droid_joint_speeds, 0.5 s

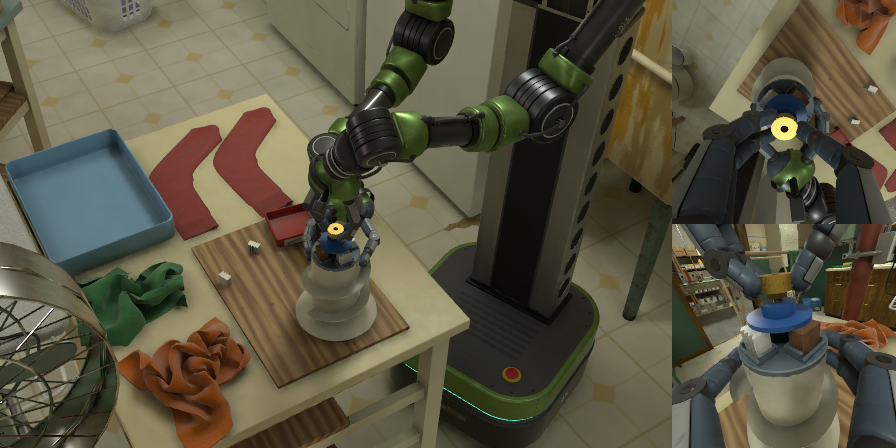R joints 0 1 75 89 -64 -6, 620 -67 158, 90 41 -17, 42 -91 0, 81, tips 0 -49 145, 12 48 146, -12 49 146. L joints -22 33 74 31 -83 129, 626 -63 232, -1 2 -100, 24 -97 -2, 17, tips 0 20 144, 12 -15 146, -12 -14 146. Torso joints 745. Base. Camera 1493 620 1309, -56 -45 -70, -62 79 0

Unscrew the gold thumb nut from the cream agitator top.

[0.00, 0.00, 0.00, 0.00, 0.00, 0.00, 0.48, 0.000, 0.000, 0.000, 0.000, 0.000, 0.000, 0.000, 0.000, 0.000, 0.06, 0.11, -0.20, 0.35, -0.30, -0.71, 0.82, 0.000, 0.025, 0.006, 0.000, -0.024, 0.006, 0.000, -0.021, 0.006, 0.000, 0.000, 0.000, 0.000]
